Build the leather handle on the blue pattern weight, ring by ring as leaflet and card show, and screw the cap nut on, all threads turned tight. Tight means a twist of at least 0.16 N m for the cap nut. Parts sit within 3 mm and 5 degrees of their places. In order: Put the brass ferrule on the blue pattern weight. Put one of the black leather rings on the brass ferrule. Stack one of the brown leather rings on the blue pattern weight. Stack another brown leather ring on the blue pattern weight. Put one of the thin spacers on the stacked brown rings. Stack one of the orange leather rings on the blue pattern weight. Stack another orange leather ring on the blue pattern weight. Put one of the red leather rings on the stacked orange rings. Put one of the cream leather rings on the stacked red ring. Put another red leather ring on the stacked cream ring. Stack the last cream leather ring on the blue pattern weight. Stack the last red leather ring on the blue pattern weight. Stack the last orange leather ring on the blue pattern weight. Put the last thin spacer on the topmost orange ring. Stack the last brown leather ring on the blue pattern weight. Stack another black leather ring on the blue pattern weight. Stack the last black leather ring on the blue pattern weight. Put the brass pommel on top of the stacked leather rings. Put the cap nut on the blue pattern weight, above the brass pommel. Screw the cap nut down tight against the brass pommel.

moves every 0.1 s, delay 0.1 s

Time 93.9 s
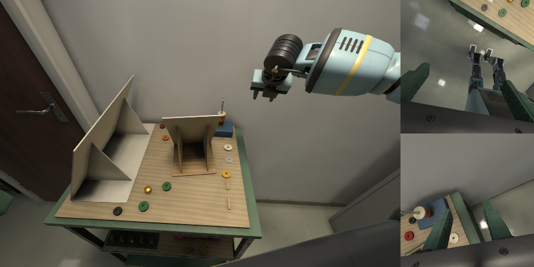C543 R563582382514585551596500472047e614536303 L432548266500600499598500522110e368513229 E488543

R516504492
R507503496
hold
hold
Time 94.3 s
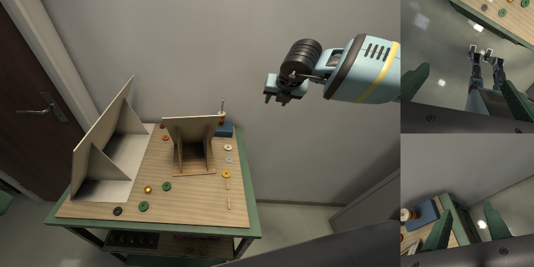C543 R569583379515585551596500471047e618537300 L432548266500600499598500522110e368513229 E488543

hold
B499500506
B499499516
B499497528
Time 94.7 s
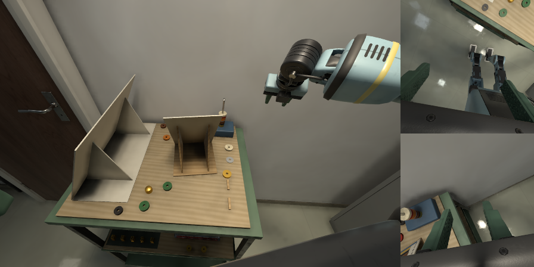C543 R569583379515585551596500471047e617537300 L432548266500600499598500522110e368513229 E488543

B499495539
B498494549
B497494557
B497493564
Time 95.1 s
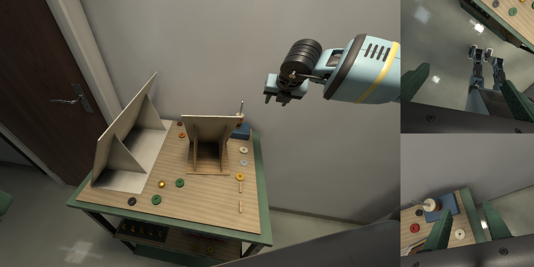C543 R569583379515585551596500470047e617536300 L432548266500600499598500522110e367513229 E488543

B497493570
B498492574
B498491577
B497491577
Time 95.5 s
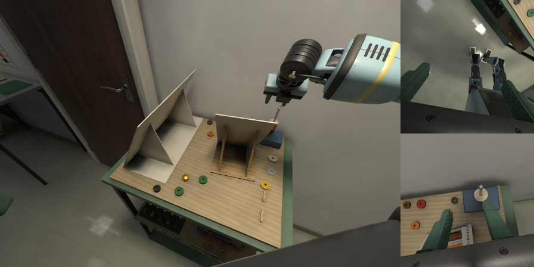C543 R569583379516585551596500470047e617537300 L432548266500600499598500522110e368513229 E488543

B497492576
B497492573
B497493569
B497493563
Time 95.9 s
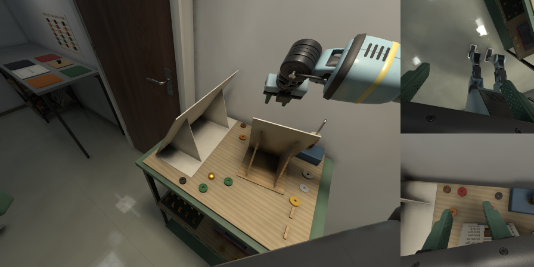C543 R569583379516585551596500470047e617536300 L432548266500600499598500522110e368513229 E488543

B498494555
B498495546
B499496536
B499497526
